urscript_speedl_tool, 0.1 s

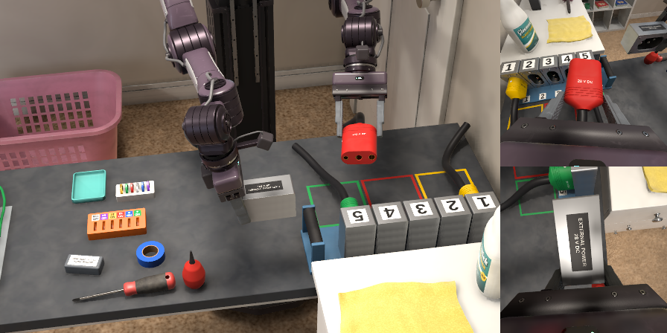R -55 1028 1076, 25 97 2, 10 -1 -99, 55. L 186 1003 1262, -5 67 -74, -99 8 14, 69. Camera 1191, -3 65 76, 100 4 0

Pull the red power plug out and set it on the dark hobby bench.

speedl(in_tool([-0.085, -0.018, 0.146, 0.13, -0.10, -0.39]), a=5) # right
rq_move(151) # right
speedl(in_tool([-0.200, -0.133, 0.000, 0.05, -0.04, -0.26]), a=5) # left
rq_move(117) # left
